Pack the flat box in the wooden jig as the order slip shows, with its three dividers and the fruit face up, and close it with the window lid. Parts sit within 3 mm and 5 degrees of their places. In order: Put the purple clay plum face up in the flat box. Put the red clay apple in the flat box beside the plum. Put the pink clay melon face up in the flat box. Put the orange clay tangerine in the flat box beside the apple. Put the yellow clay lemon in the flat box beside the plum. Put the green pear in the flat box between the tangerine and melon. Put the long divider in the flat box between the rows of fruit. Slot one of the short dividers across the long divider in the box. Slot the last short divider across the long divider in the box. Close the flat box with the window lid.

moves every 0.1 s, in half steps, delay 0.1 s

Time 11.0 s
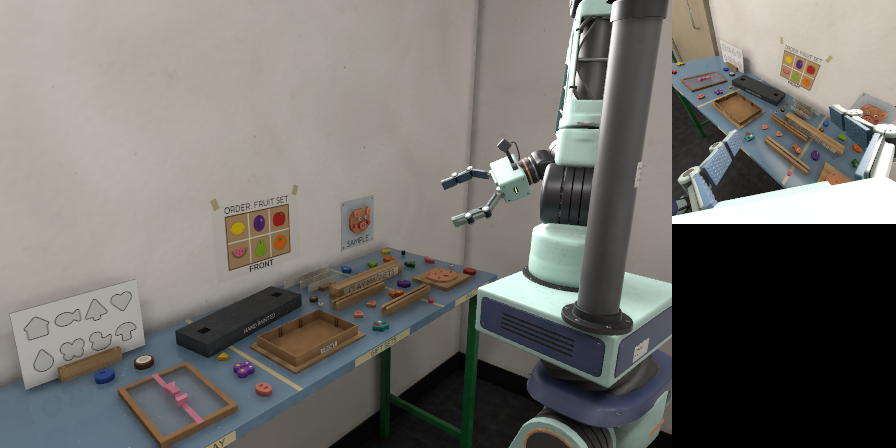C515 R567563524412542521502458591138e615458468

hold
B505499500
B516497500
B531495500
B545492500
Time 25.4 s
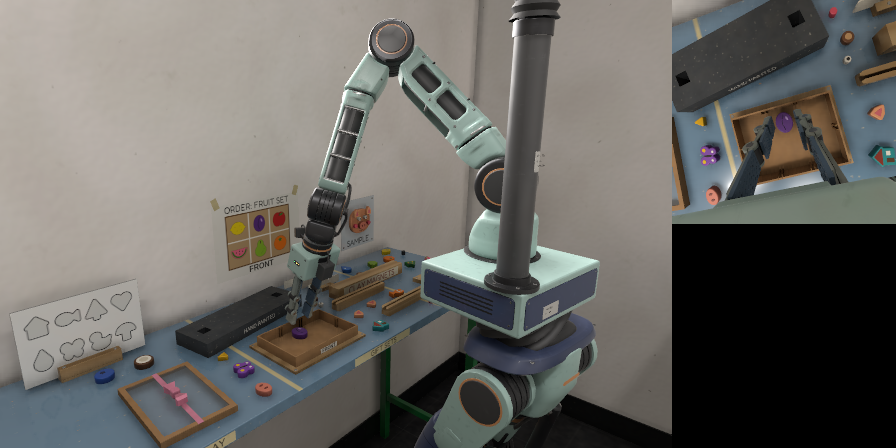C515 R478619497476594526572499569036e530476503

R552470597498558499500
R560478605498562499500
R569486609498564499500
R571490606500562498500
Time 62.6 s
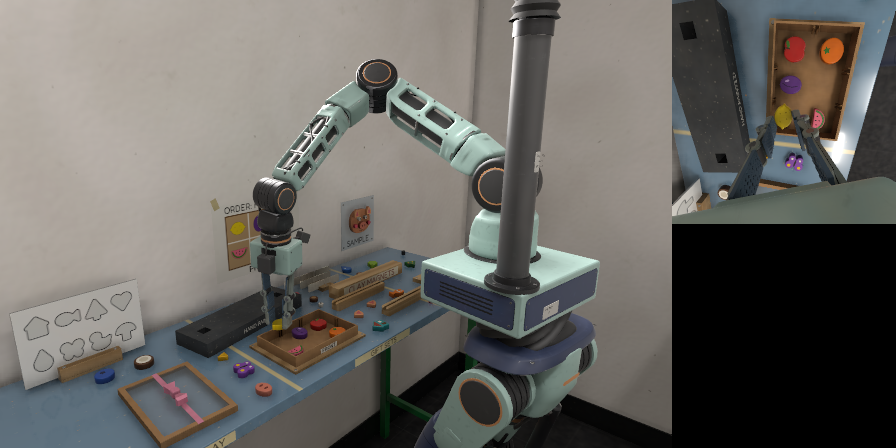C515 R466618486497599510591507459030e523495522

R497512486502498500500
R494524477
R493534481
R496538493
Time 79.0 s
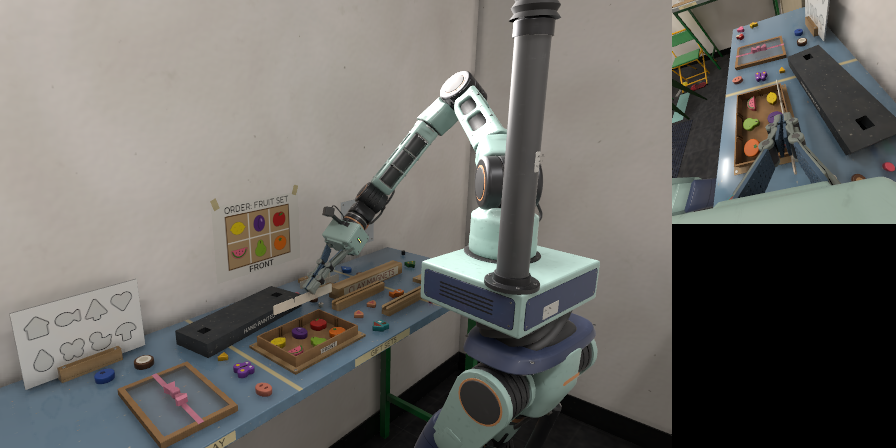C515 R484612510445565447429498571001e580501556

R512530439500498498500
R508522471
R502512491
hold
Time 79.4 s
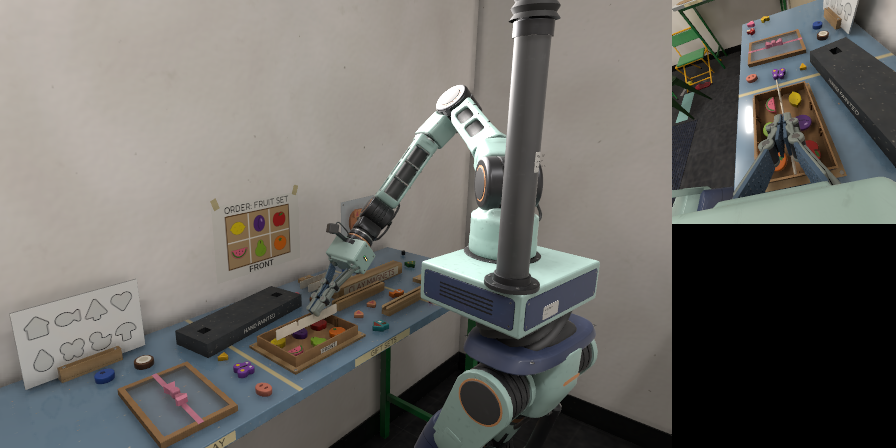C515 R487618495447565446428499570001e579510560

hold
hold
hold
R500498500501500498500
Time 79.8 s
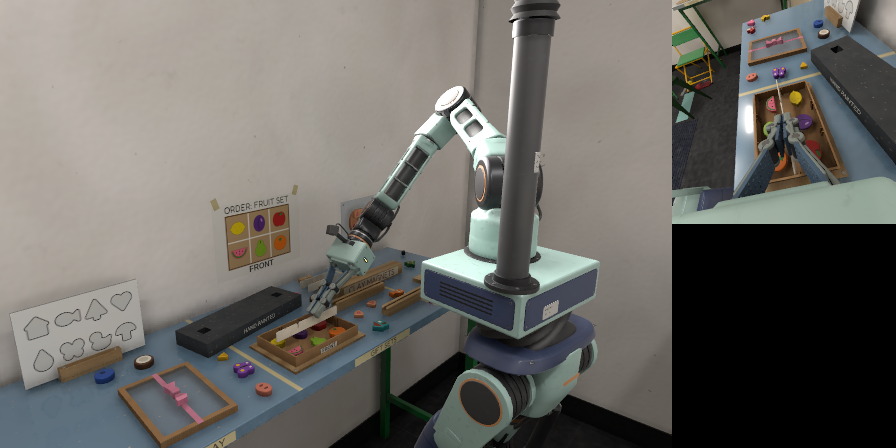C515 R487618495447565446428499570001e579509560

R500496500507500494500
R498500499509500494500
R498506500507500494500
R500508500
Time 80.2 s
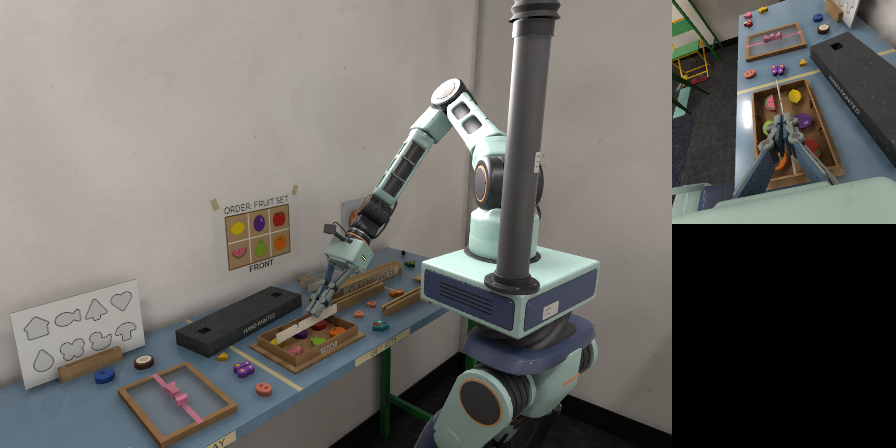C515 R487618495450570449428499570001e574504557

R498506499
R497506497499500502500
R497506497497500503500
R500506500497500505500
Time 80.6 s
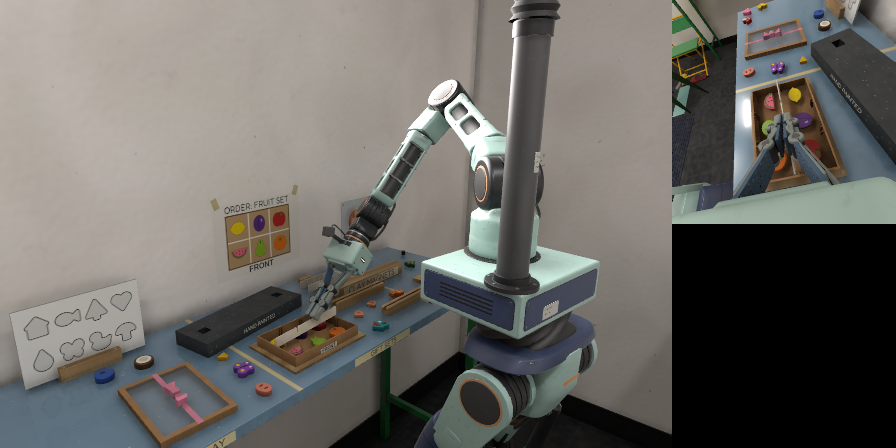C515 R486620495449569449428499569001e574505558

R500506502495500505500
R500508502
R502508501497500503500
R502510501497500503500
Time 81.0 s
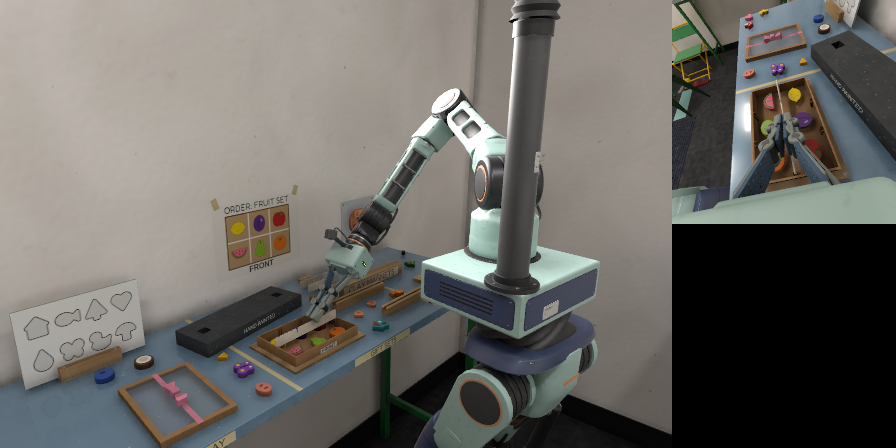C515 R486621495447566447428499569001e576511561

R503510503497500503500
R501510504
R500510502
R500512500
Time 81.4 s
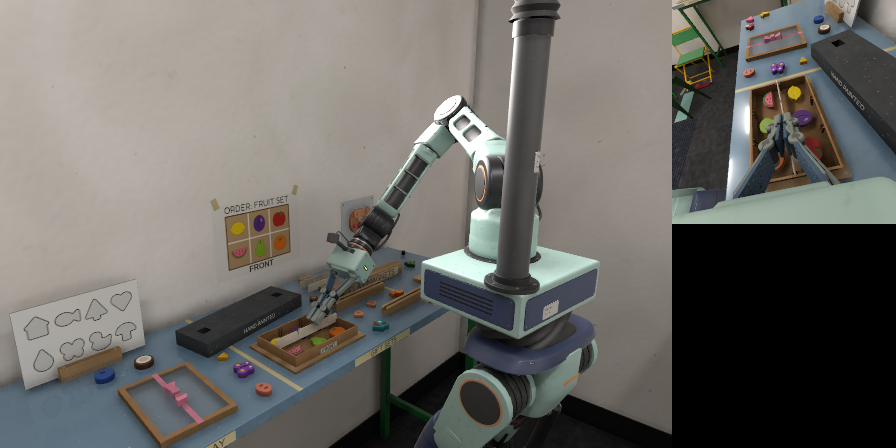C515 R487623495446564445428499569001e579515562

R500512500
R500512500
R500510500
R500508500500500500510
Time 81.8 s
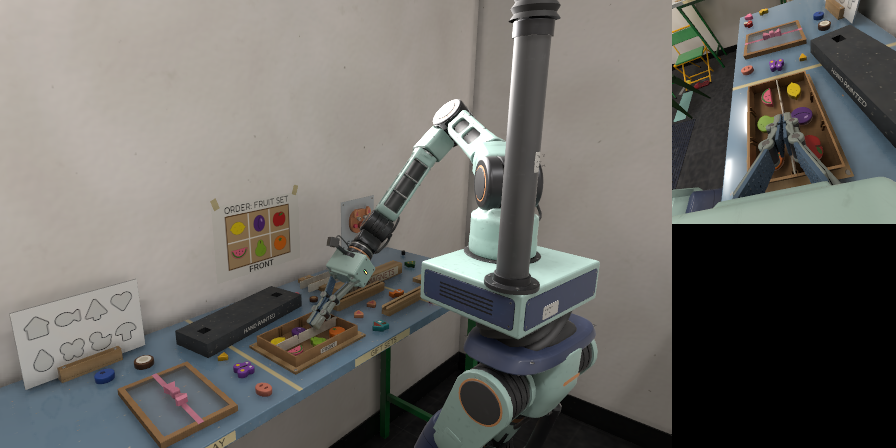C515 R487626496446564445428499569001e578518563

R500504500500500500506
hold
hold
hold
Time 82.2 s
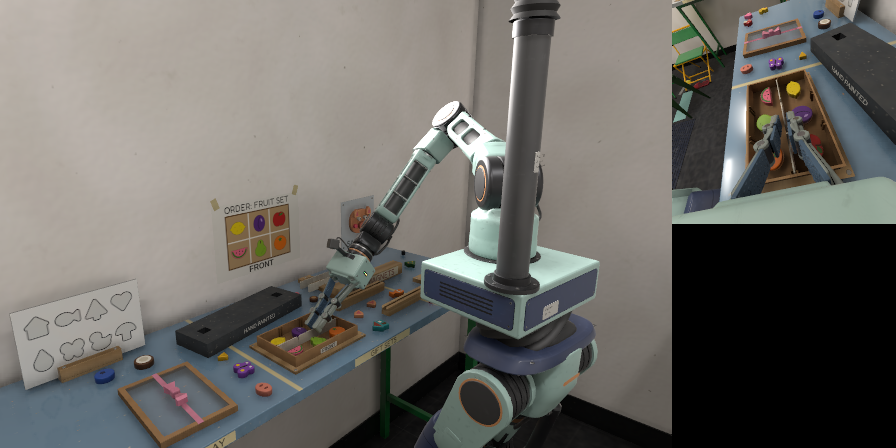C515 R487627496446564445428499569012e578519563

hold
R500482500
R499462504502500500500
R498448527507500494500
R497444556511500487510
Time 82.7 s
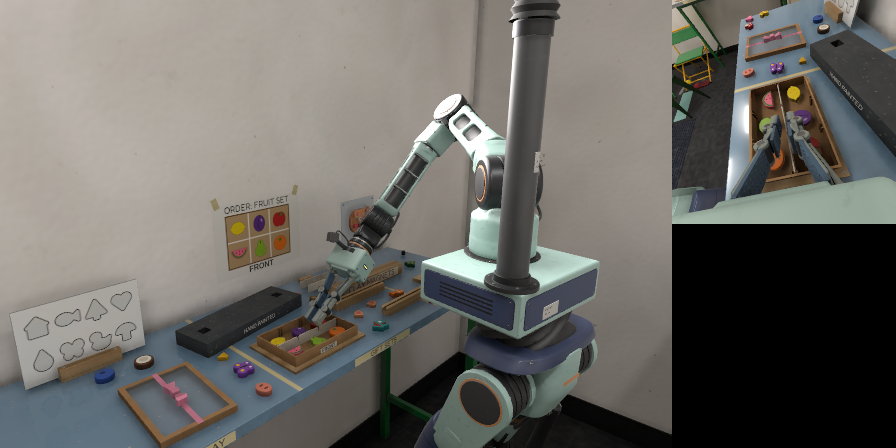C515 R487620498447566447428499570012e578508560

R494452588518500481500
R493462615525500476500
R496474629528500473500e433404409
R499482632528500471500
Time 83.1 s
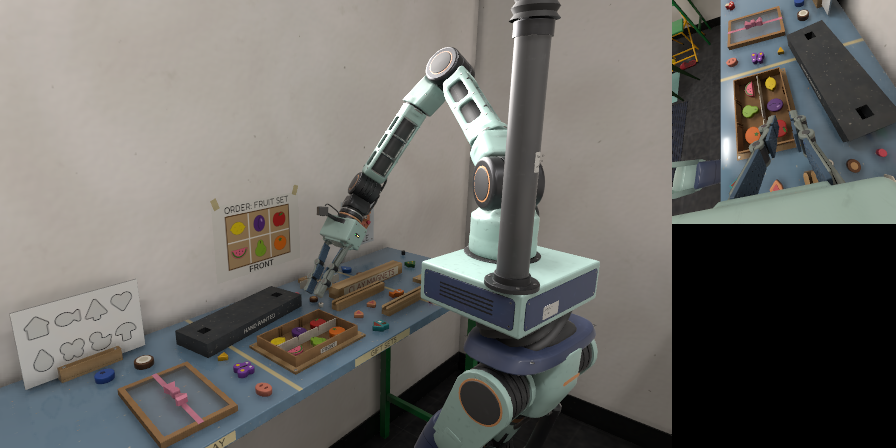C515 R486611517457580457428499569022e569487546

R506492636530500470500
R508500636532500470500
R514508635534502469500
R516516634534502469500
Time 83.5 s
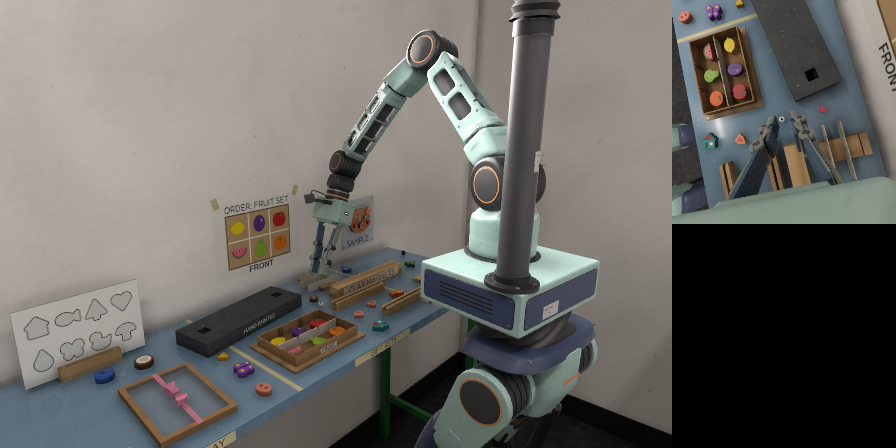C515 R487609546476594476428499569022e555478532

R517526623532500470500
R516536611530500472500
R514540577522500480500
R510538543514500488500
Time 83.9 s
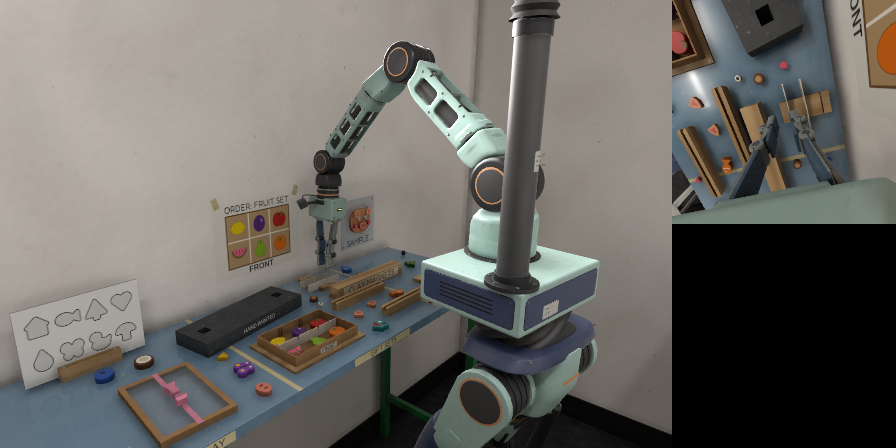C515 R490615572497600498428499570022e540485529

R506526517
hold
R500504500
hold
